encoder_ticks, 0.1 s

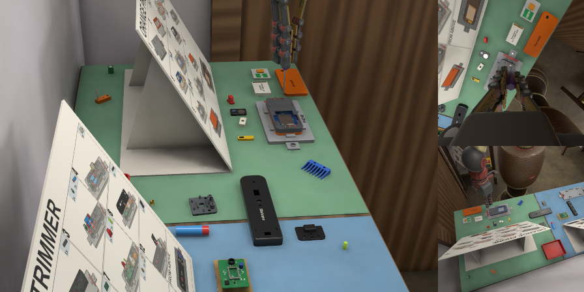R joints 55 17 30 96 0 37 19, 336 -442 923, 0 0 -100, -96 -27 0, 14. Torso joints 243. Base. Camera 839 571 1418, -29 -80 -53, -94 33 2
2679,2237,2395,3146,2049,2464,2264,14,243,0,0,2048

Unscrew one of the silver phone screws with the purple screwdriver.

2679,2240,2396,3144,2050,2461,2264,5,243,0,0,2048
